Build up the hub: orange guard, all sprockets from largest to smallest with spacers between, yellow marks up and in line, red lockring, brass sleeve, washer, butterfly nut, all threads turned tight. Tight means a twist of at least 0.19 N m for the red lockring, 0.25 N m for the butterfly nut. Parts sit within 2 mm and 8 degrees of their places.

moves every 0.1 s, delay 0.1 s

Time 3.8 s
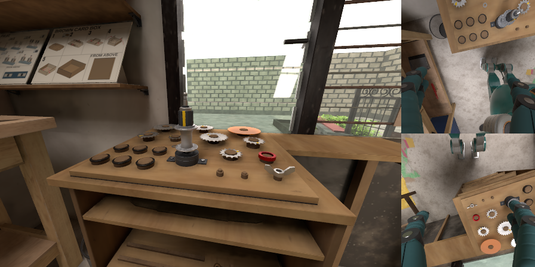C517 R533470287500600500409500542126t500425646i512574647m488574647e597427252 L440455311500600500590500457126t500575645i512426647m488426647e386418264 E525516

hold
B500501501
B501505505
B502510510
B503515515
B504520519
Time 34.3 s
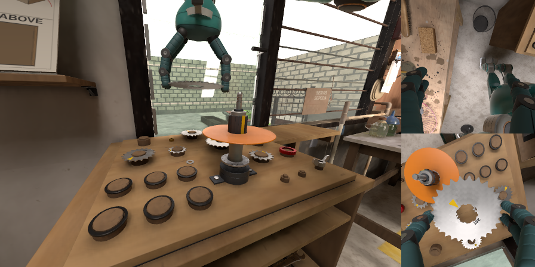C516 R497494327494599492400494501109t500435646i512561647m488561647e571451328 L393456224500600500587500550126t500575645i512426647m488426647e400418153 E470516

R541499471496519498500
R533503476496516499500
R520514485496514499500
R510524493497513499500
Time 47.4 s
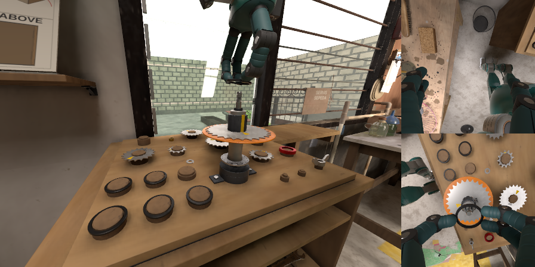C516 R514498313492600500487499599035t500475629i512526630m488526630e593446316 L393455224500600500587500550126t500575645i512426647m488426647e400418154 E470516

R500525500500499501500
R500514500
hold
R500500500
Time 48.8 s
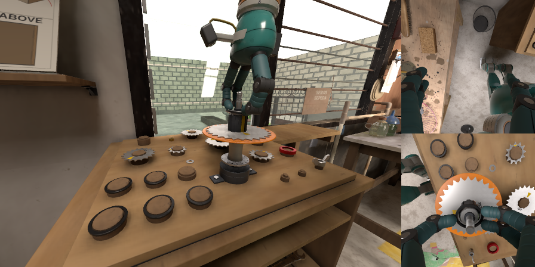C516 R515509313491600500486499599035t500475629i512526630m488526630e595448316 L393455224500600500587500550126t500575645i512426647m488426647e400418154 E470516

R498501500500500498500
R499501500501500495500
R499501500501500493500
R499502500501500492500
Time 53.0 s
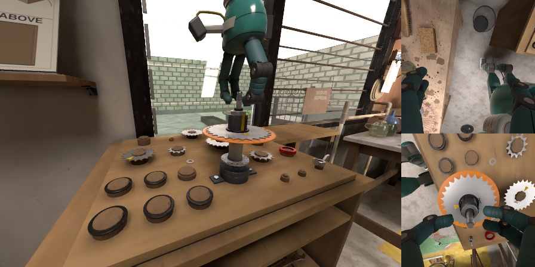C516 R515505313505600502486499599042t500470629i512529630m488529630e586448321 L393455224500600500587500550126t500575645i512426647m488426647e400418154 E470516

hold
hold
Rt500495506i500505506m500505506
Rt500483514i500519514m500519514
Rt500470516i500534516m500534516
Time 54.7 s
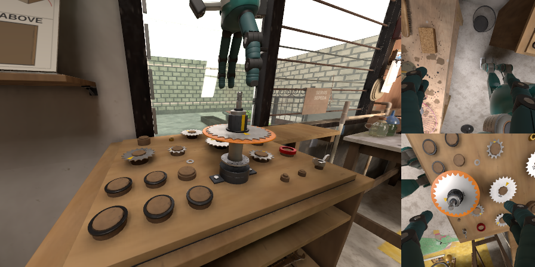C516 R514492323503600502490498600115t500433646i512564647m488565647e586445320 L393455224500600500587500550126t500575645i512426647m488426647e400418154 E470516

R498496545501504500500t500503501i500497501m500497501
R498502546502504501500t500507502i500494502m500493502
R499514536501504501500t500499500i500499500m500499500
R499527525501503501500t500503500i500497500m500497500
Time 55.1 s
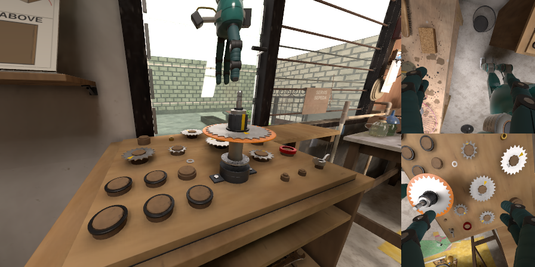C516 R514491342502600502496498600105t500438647i512560648m488561648e583445322 L393455224500600500587500550126t500575645i512426647m488426647e401418154 E470516

R499542519501503501500t500498499i500503499m500502499
R499553517501504501500
R500557516501505501500
R500553515501505502500e498515504
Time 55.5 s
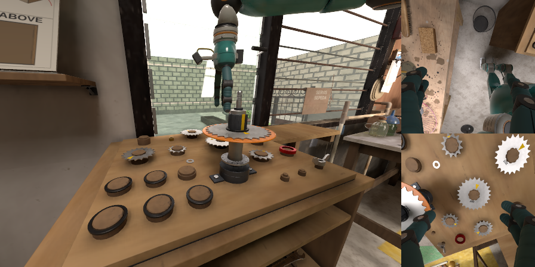C516 R513510350502600502502498600108t500437646i512562647m488561647e582452324 L393455224500600500587500550126t500575645i512426647m488426647e401418154 E470516

R500541511
R500526507501502501500
R500514504
hold
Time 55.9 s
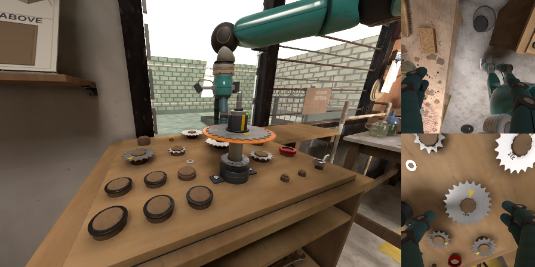C516 R513526354500600503507497600109t500436646i512563647m488562647e581458325 L393455224500600500587500550126t500575645i512426647m488426647e400418154 E470516

hold
hold
hold
R500506500
R501513500
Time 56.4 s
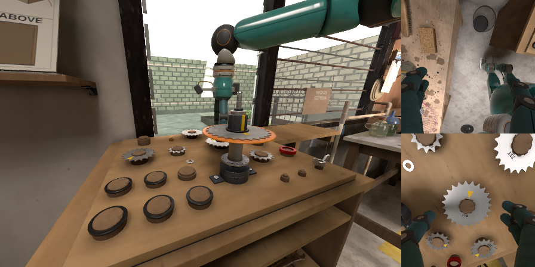C516 R513526355500600503507497600109t500436646i512563647m488562647e581458325 L393455224500600500587500550126t500575645i512426647m488426647e400418154 E470516

R501516500
R501515500
R500512500
R500510500
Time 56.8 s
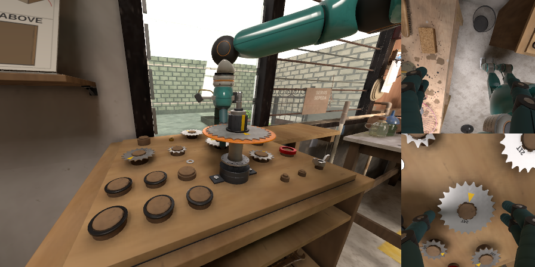C516 R513532355500600503507497600109t500436646i512563647m488562647e581460326 L393455224500600500587500550126t500575645i512426647m488426647e400418154 E470516

R500506500
hold
hold
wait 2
Rt500505500i500496500m500496500
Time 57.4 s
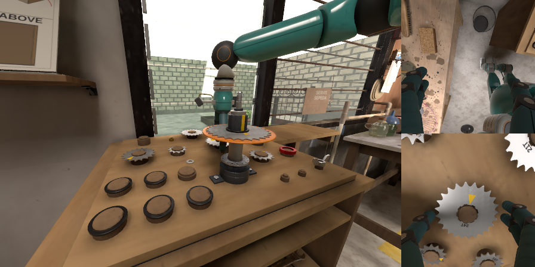C516 R513535355500600503507497600109t500436646i512563647m488562647e581462326 L393455224500600500587500550126t500575645i512426647m488426647e400418154 E470516

Rt500511500i500489500m500490500
Rt500504500i500498500m500498500
Rt500499500i500498500m500498500
Rt500496500i500499500m500499500
Rt500501500i500495500m500495500
Rt500507501i500492501m500493501
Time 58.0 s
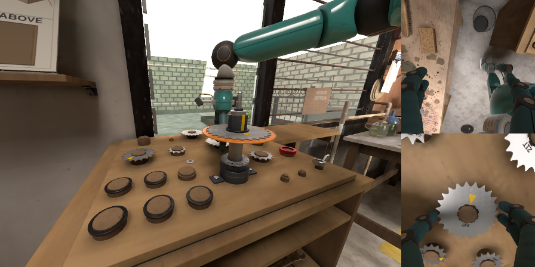C516 R513535355500600503507497600099t500440646i512556647m488556647e581462326 L393455224500600500587500550126t500575645i512426647m488426647e400418154 E470516

Rt500508500m500493500
Rt500507500i500493500m500494500
Rm500494500
Rt500507501
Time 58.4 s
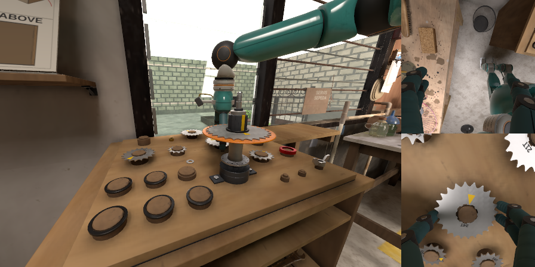C516 R513535355500600503507497600093t500443646i512553647m488553647e581462326 L393455224500600500587500550126t500575645i512426647m488426647e400418154 E470516

R500499500
R500498500i500495500
hold
hold
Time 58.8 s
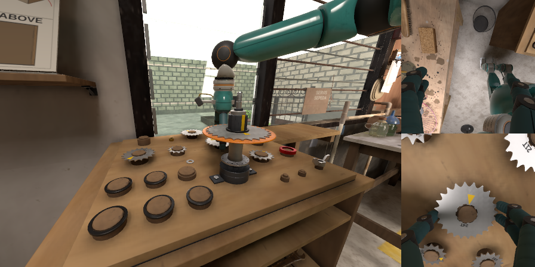C516 R513534355500600503507497600093t500442646i512553647m488553647e581462326 L393455224500600500587500550126t500575645i512426647m488426647e400418154 E470516

hold
R500492500
R500485500500499500500
R499480498499492500500
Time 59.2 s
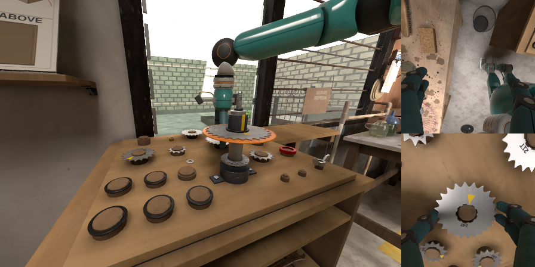C516 R513532355500600503507497600093t500442646i512553647m488553647e581461326 L393455224500600500587500550126t500575645i512426647m488426647e400418154 E470516

R500476494499484499500
R500465491498473499500
R500454488497463499500
R500447486496456498500e499481497 Le500500500
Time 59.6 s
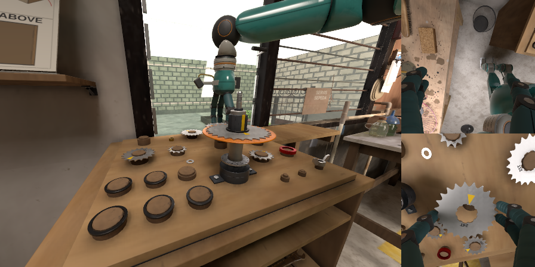C516 R513519352500600501476499597093t500442646i512553646m488553647e582457325 L393455224500600500587500550126t500575645i512426647m488426647e400418154 E470516

R500445485496454498500e497480497
R500450485496458499500
R500460484496463500500
R500475477496465500500
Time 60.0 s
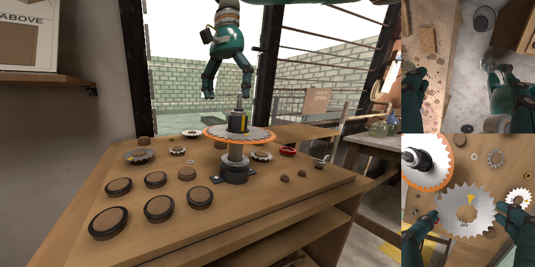C516 R514498345502600497423504564093t500442646i512553646m488553647e582450323 L393456224500600500587500550126t500575645i512426647m488426647e401418154 E470516

R500488466496465501500
R500496454495462501500
R500499447495458502500
R501501450495459502500e505497497
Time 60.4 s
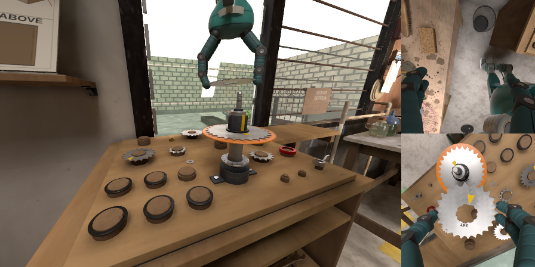C516 R513493329504600492401505513093t500442646i512553646m488553647e583448322 L393456224500600500587500550126t500575645i512426647m488426647e400418154 E470516

R501505459495464502500
R500515474495468502500
R499525488496471503500
R500526496496477502500
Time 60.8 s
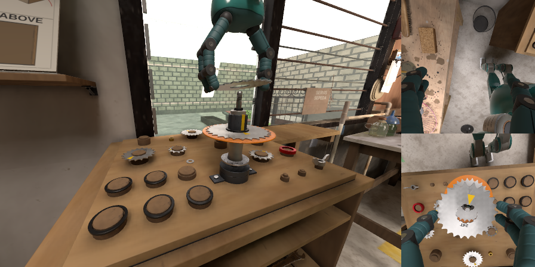C516 R514497314506599489408501460093t500442646i512553646m488553647e584448322 L393455224500600500587500550126t500575645i512426647m488426647e401418154 E470516

R500521499497482502500
R500512500499490501500
R500504500
R500500500500500500500
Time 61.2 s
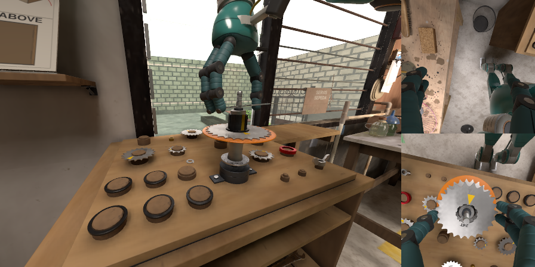C516 R514504313506599487419498441093t500442646i512553646m488553647e584453323 L393455224500600500587500550126t500575645i512426647m488426647e400418154 E470516

R500500500
hold
R500502500
R500504501
R500505501
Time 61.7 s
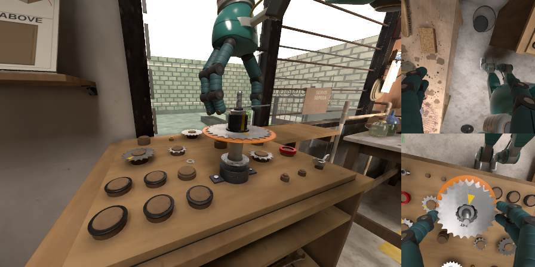C516 R514505313506599487419497442093t500442646i512553646m488553647e584453323 L393455224500600500587500550126t500575645i512426647m488426647e401418154 E470516

R500504500
R500503500
hold
R500501500
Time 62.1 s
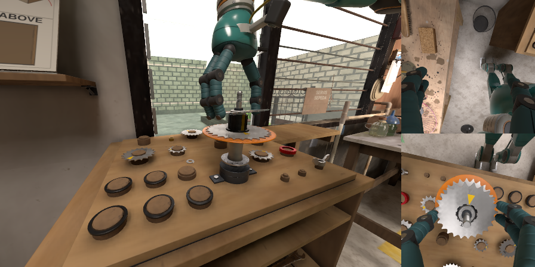C516 R514507314506599487419497442093t500442646i512553646m488553647e584454323 L393455224500600500587500550126t500575645i512426647m488426647e401418154 E470516

R500500499
R501500499501500501500
R501501499504500503500
R501502499506500504500
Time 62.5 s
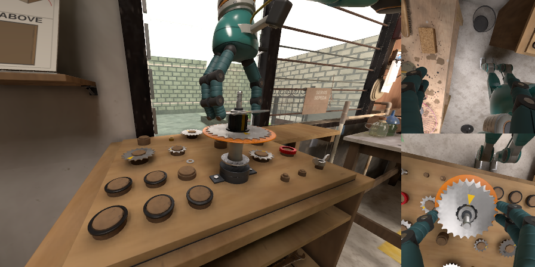C516 R514507313505599488419497441093t500442646i512553646m488553647e585454323 L393455224500600500587500550126t500575645i512426647m488426647e401418154 E470516

R500501498506500504500
R500501499505500504500
R500502500504500503500
R500502500502500502500
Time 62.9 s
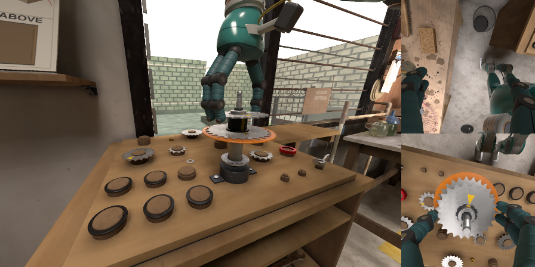C516 R514508313499600497419498441093t500442646i512553646m488553647e588453321 L393455224500600500587500550126t500575645i512426647m488426647e401418154 E470516

R500500500501500501500
hold
hold
R500500500
R500504500
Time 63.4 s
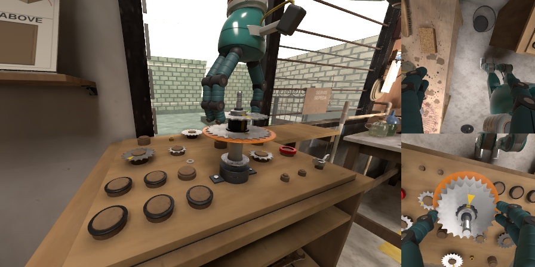C516 R514508313498600498419497441093t500442646i512553646m488553647e589453321 L393455224500600500587500550126t500575645i512426647m488426647e401418154 E470516

R500512500
R500513500
hold
R500501500t500504500i500497500m500497500
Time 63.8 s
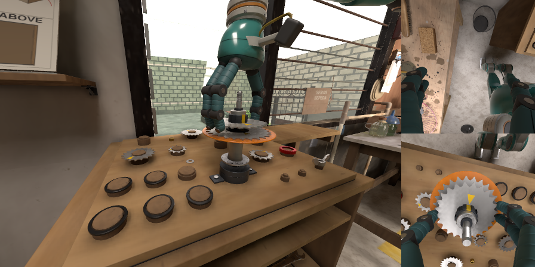C516 R514511313498600498419497441093t500442646i512553646m488553647e589454321 L393455224500600500587500550126t500575645i512426647m488426647e401418154 E470516

Rt500499500i500499500m500499500
Rt500498500i500502500m500502500
Rt500498500i500503500m500503500
Rt500497500i500504500m500504500
Rt500496500i500507500m500507500
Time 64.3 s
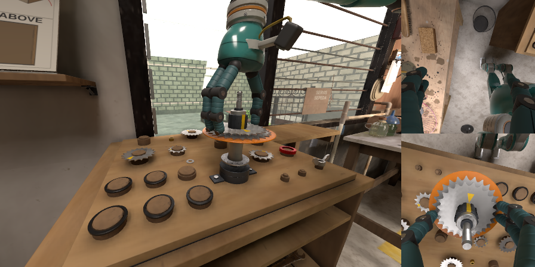C516 R514512313498600498419497441097t500440646i512554646m488554647e589454321 L393455224500600500587500550126t500575645i512426647m488426647e401418154 E470516

Rt500498500
hold
hold
hold
R500497500
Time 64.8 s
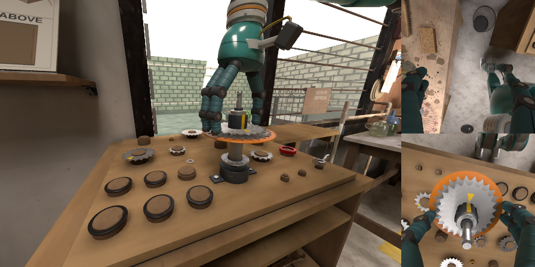C516 R514512313498600498419497441107t500437646i512561647m488561647e589454321 L393455224500600500587500550126t500575645i512426647m488426647e401418154 E470516

R500493500
R500489500
R500489500e501492498
R500491500
